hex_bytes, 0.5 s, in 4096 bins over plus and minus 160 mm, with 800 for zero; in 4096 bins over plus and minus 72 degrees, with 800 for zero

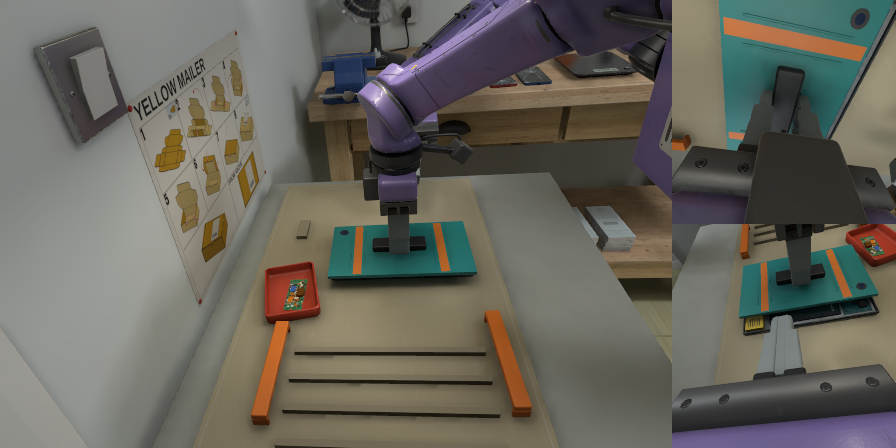R 96 359 678, -7 45 -89, -100 0 8, 0. L 55 395 545, 0 100 0, 8 0 100, 25. Base. Camera 449, -6 55 83, 99 10 0

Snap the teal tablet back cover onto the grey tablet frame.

800800800800800800FFF80088887A80680C7FEFFF800800800
